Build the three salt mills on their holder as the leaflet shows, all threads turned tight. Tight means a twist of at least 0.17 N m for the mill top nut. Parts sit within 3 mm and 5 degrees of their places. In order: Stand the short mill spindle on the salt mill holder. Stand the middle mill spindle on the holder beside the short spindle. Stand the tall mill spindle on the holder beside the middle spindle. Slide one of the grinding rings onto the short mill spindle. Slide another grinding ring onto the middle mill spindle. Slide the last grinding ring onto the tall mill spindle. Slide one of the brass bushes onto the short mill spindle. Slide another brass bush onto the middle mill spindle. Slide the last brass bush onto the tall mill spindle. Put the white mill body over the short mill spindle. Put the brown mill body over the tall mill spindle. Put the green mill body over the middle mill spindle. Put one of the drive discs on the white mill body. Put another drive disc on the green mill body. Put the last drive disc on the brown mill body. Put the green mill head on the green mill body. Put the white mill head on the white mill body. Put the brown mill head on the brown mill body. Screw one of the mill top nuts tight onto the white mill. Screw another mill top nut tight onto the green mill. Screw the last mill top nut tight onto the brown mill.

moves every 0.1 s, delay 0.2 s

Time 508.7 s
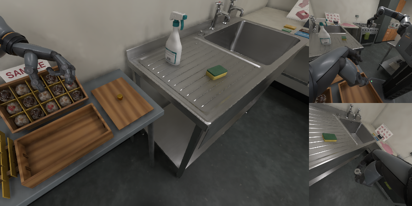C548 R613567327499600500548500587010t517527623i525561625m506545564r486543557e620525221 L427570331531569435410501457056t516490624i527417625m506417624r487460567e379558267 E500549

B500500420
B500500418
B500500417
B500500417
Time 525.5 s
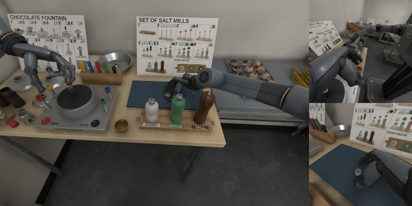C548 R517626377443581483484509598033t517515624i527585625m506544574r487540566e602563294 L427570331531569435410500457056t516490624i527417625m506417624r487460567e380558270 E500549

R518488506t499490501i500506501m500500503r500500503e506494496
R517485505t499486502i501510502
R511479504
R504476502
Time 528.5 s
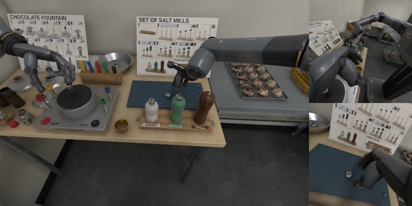C548 R524614375472596498526509596045t517513624i526574625m506575625r487540567e594532299 L427570331531569435410500457056t516490624i527417625m506417624r487460567e380558269 E500549

R495499495499513487500t500501500i500499500m500499500r500500499
R494501496499513487500t500502500i500499500m500499500r500500499
R490510500499509491500t501508499i500497499m500497499r500500499
R488518503499504496500t500502500i500500499m500501500r500500501
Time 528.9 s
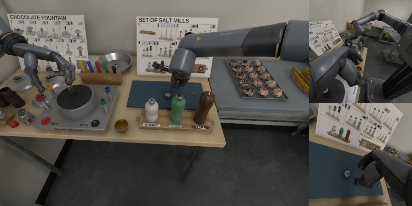C548 R523613373491600501545503589035t517519624i526570625m506571624r487540566e583528304 L427570331531569435410500457056t516490624i527417625m506417624r487460567e380558270 E500549

R492515503t500501500i500501500m500501500r500500501
hold
hold
hold
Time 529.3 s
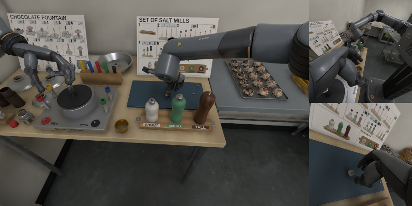C548 R519618374499600501553500585031t517523624i526570624m506571624r487540567e574531308 L427570331531569435410500457056t516490624i527417625m506417624r487460567e380558269 E500549

hold
hold
R494508503500500499500
R489515505
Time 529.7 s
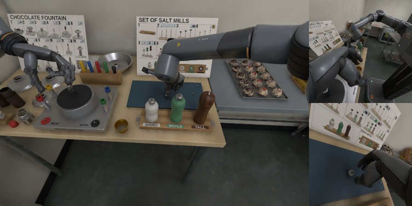C548 R519618374499600501553500585032t517523624i526571625m506571624r487540567e574531309 L427570331531569435410500457056t516490624i527417625m506417624r487460567e380558270 E500549

R490517505
R494514503
R498509500
hold
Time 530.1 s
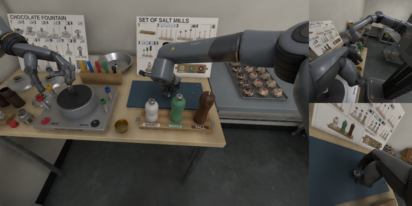C548 R516623376500600501553499585032t517523624i526571625m506571624r487540567e569535310 L427570331531569435410500457056t516490624i527417625m506417624r487460567e380558269 E500549

hold
hold
Rt500503500i500497500m500498500
Rt500505500i500495500m500496500
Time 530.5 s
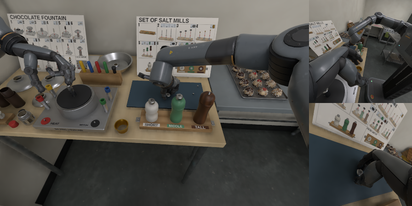C548 R515626376500600501553499585032t517523624i526571625m506571624r487540567e568536311 L427570331531569435410500457056t516490624i527417625m506417624r487460567e380558270 E500549

Rt500505500m500496500
Rt500505500i500495500m500496500
Rt500504500i500495500m500496500
Rt500504500i500495500m500496500
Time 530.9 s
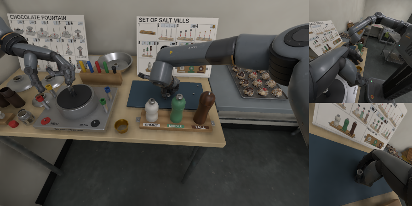C548 R515626376500600501553499585023t517527624i525566625m506567624r487540567e568536311 L427570331531569435410500457056t516490624i527417625m506417624r487460567e380558269 E500549

Rt500499500i500499500m500498500
R500500500t500506498i500497499m500498499r500500499
Rt501512496i500495498m500496498r500500497
R500500500t502517495i499493498m500494498
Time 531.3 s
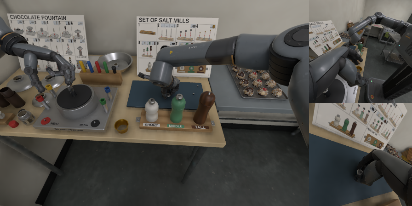C548 R515626376500600501553499585020t517528624i525564625m506565625r487540567e568536311 L427570331531569435410500457056t516490624i527417625m506417624r487460567e380558269 E500549

R500498500m500494498r500500497
R500488500500499500500i499492498r500500497
R502476498500498500500m500493497r500500497
R507467491500493500500r500500497
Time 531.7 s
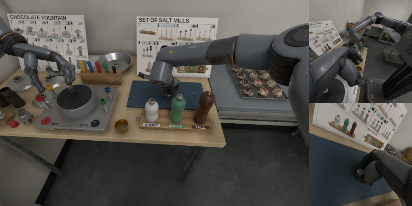C548 R515625376500600501553499585017t517531623i525564625m506565624r487540563e568536311 L427570331531569435410500457056t516490624i527417625m506417624r487460567e380558269 E500549

R513463484500488500500
R518461480500484500500r500501497
R521461477500482500500
R521462476500481500500
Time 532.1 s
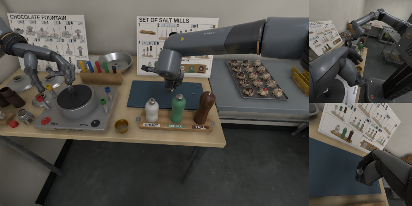C548 R519611371500600501541499591017t517531623i525563625m506564624r487540560e577528307 L427570331532569435410500457056t516490624i527417625m506417624r487460567e380558269 E500549

R521462476499481499500r500501498
R522464474499481499500
R523467473499481500500
R525470471499481500500
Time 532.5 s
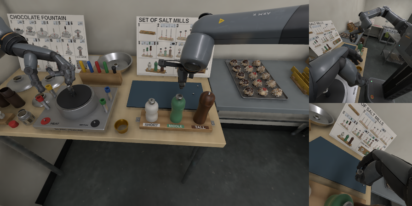C548 R528594361501600502514498599017t517531623i525563625m506564624r487542557e595518293 L427570331532569435410500457056t516490624i527417625m506417624r487460567e380558269 E500549

R527473469499481500500
R528475468499481500500
R527479469499482500500
R521492476499486500500
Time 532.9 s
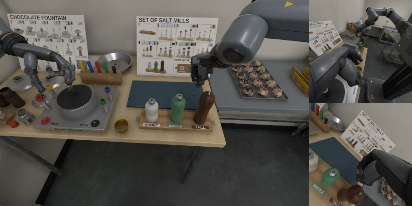C548 R539582348500600502486498599017t517531623i525563625m506564624r487542556e612517274 L427570331532569435410500457056t516490624i527417625m506417624r487460567e380558269 E500549

R513504485499491500500
R506506494
hold
hold
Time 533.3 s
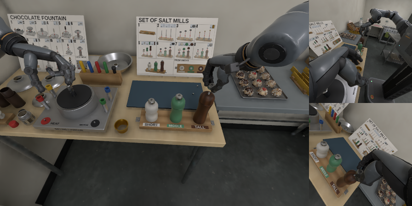C548 R547579339500600501468499595017t517531623i525563625m506564624r487542556e620521257 L427570331531569435410500457056t516490624i527417625m506417624r487460567e379558270 E500549

hold
hold
R500500500
R499503500
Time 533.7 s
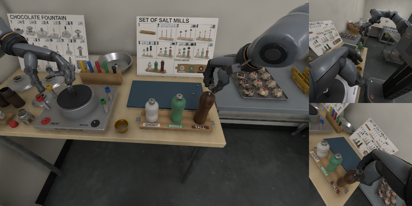C548 R547579339500600501468499595017t517531623i525563625m506564624r487542556e621521256 L427570331531569435410500457056t516490624i527417625m506417624r487460567e380558269 E500549

R498507498
R498509498500500501500
R499508499
R499505499
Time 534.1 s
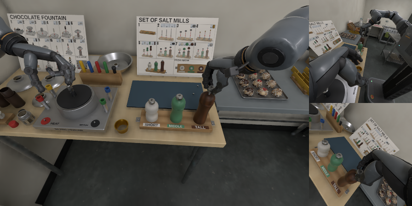C548 R546581338500600501468499595017t517531623i525563625m506564624r487542556e621521256 L427570331531569435410500457056t516490624i527417625m506417624r487460567e380558269 E500549

hold
R500501500
hold
hold
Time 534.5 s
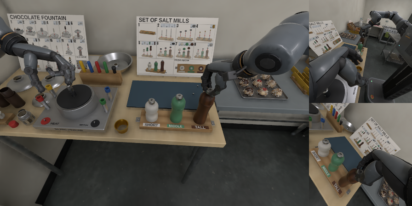C548 R546583338499600501468499595017t517531623i525563625m506564624r487542556e621522257 L427570331531569435410500457056t516490624i527417625m506417624r487460567e380558269 E500549

hold
hold
R501500499
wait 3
R500501500
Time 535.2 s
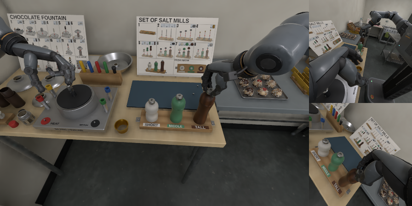C548 R546583338499600501468499595017t517531623i525563625m506564624r487542556e621522256 L427570331531569435410500457056t516490624i527417625m506417624r487460567e380558269 E500549

R500502500499502500500
R499502500499514500500
R499501500499528499500e491489516
R498501501500534499500
R498501502500536500500
R498501501500536500500
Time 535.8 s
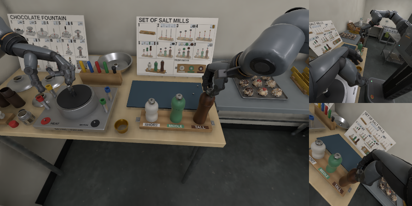C548 R546584338499600500488500599017t517531623i525563625m506564624r487542556e619520260 L427570331531569435410500457056t516490624i527417625m506417624r487460567e379558270 E500549

R499501501500536499500e477486533
R499501501499536499500
R498501502499536500500
R498501502500536500500
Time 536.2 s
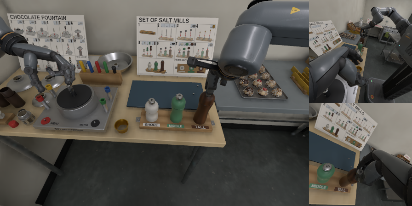C548 R546584339499600501540500591017t517531623i525563625m506564624r487542556e612515272 L427570331531569435410500457056t516490624i527417625m506417624r487460567e380558270 E500549

R499501501500536500500
R500502501499536500500e475497525
R500502502499536500500
R500501502499535499500
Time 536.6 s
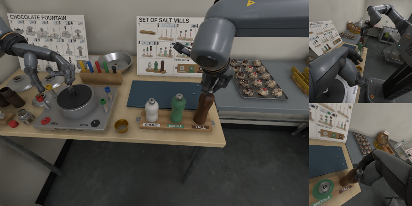C548 R546583339499600501582500558017t517531623i525563625m506564624r487542556e601512284 L427570331531569435410500457056t516490624i527417625m506417624r487460567e380558269 E500549

R500502501499535500500e479500516
R500502501500536500500e477492511
R501501501500536500500e477491509
R501501502500536500500e480493507
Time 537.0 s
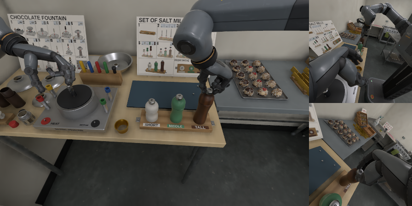C548 R546584340500600500600500509017t517531623i525563625m506564624r487542556e592512292 L427571331531569435410500457056t516490624i527417625m506417624r487460567e380558269 E500549

R501502502500533500500
R501501501500521500500
hold
hold
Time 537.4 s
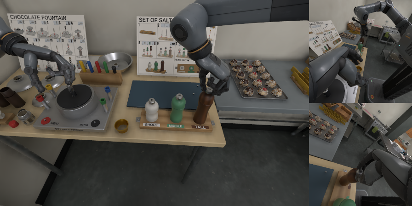C548 R546584341500600501591500458017t517531623i525563625m506564624r487542556e584510296 L427570331531569435410500457056t516490624i527417625m506417624r487460567e380558270 E500549

R499501500500500501500t503513496i499491497r500501500
hold
hold
hold
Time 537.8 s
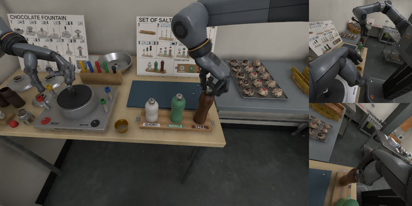C548 R546584341500600500588500452017t517531623i525563625m506564624r486542556e584510296 L427570331531569435410500457056t516490624i527417625m506417624r487460567e380558270 E500549

hold
R502502499500501500500
R504503498499504500500
R504503499499517500500e499503502
R503503500500531500500e499506505
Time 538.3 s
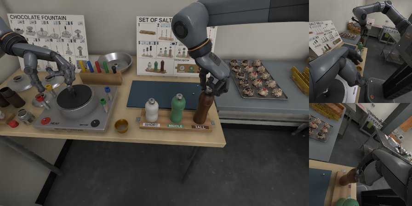C548 R547584340500600500588500452017t517530623i525562624m506564624r486543556e584510296 L427570331531569435410500457056t516490624i527417625m506417624r487460567e380558270 E500549

R502503501500538500500
R503503501500539500500
R503503501500540500500
R503503500500540500500
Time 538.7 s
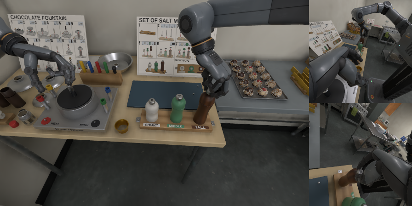C548 R548584340500600499563499422016t517530623i525562624m506564623r486543556e585513298 L427571331532569435410500457056t516490624i527417625m506417624r487460567e380558270 E500549

R503503500500540500500e513506495
R503503500500540500500
R502503499500540500500
R502503499500540500500
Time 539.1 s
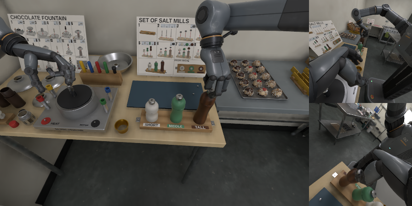C548 R548584340500600499509499400016t517530623i525562624m506563623r486543556e589516297 L427571331531569435410500457056t516490624i527417625m506417624r487460567e380558270 E500549

R502503499500540500500
R502503499500540500500e523499479
R502503499500540500500
R501503499500540500500t502515496i499493498m500495499
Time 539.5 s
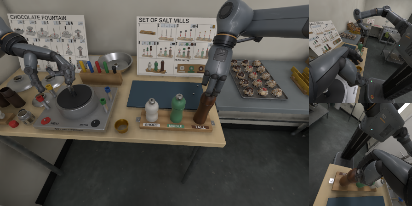C548 R549584339500600499452500412016t517530623i525562624m506563623r486543556e598518291 L427570331532569435410500457056t516490624i527417625m506417624r487460567e380558270 E500549

R501503499500540500500
R501503499500540500500
R501503498500540500500
R501503498500540499500
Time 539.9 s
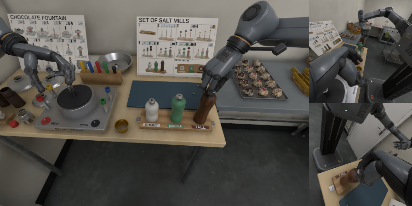C548 R549584339500600499411500454017t517530623i525562624m506564624r486543556e608517280 L427570331532569435410500457056t516490624i527417625m506417624r487460567e380558270 E500549

R500503499500540499500e519509468
R500503499501540500500
R500503499501540500500
R499503499500537500500
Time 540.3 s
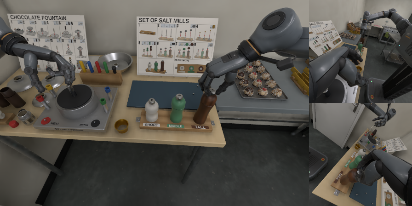C548 R549584338501600499401501512017t516530623i525562624m506564624r486543556e617519266 L427570331532569435410500457056t516490624i527417625m506417624r487460567e380558270 E500549

R499502500500523500500
hold
R501503501
R501503501500500500500
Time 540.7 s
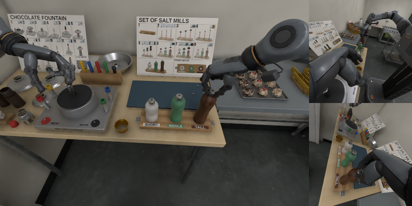C548 R548584338500600499418500557017t516530623i525562624m506564624r486543556e620520257 L427570331531569435410500457056t516490624i527417625m506417624r487460567e380558270 E500549

hold
hold
R500502500
R499500501
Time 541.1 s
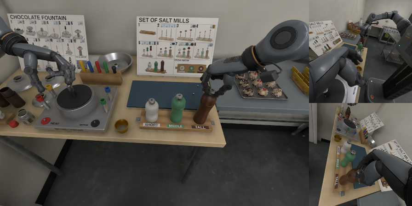C548 R548584338500600500419500558017t516530623i525562624m506564624r486543556e620520257 L427570331531569435410500457056t516490624i527417625m506417624r487460567e380558270 E500549

R498499501500500500500
R498499501
R498498501
R498497501501500500500
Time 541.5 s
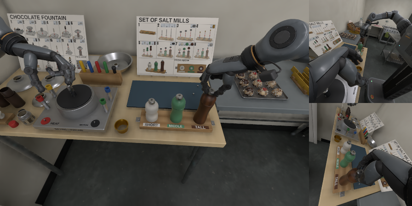C548 R547584338500600499419500558017t517531623i525563624m506564624r486543556e620520257 L427570331531569435410500457056t516490624i527417625m506417624r487460567e380558269 E500549

R499497501
hold
R500498500
hold
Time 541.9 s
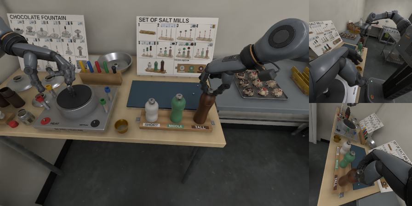C548 R547583338500600500419499558017t517531623i525563625m506564624r486543556e620519257 L427570331531569435410500457056t516490624i527417625m506417624r487460567e380558269 E500549

Rt502510497i500494498m500495498
R499502501500499501500t501503499i500498499m500498499
R498504502t500499500i500501500m500501500
Rt500499500i500501500m500502500
R500501500500497500500t500499500i500502500m500502500e501504502
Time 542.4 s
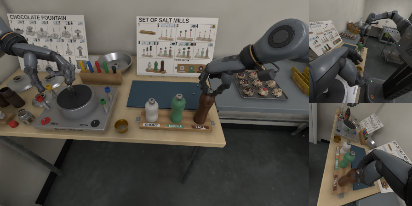C548 R547584339499600500418499558018t517530623i525563624m506564624r486543556e619519258 L427570331531569435410500457056t516490624i527417625m506417624r487460567e380558269 E500549

R501501500500480499500t500498500i500502500m500503500e500508511
R501502500500462499500t500495500i501506500m500505500r500499502
R501502501500452500500t500494500m500504500r500499505
R500500501500448501500t500496500m500502500r500499505
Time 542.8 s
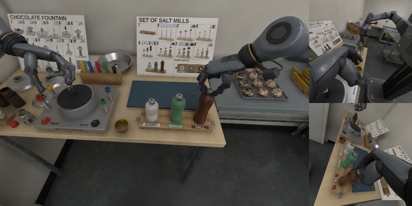C548 R547584339500600500408500540023t517528623i525566625m506568625r486543556e619521261 L427570331531569435410500457056t516490624i527417625m506417624r487460567e380558270 E500549

R500500501500446501500i500501500r500499505
R500500501501446500500r500499505
R500500501501446499500r500499504e471502541
R500500501500446499500r500499503
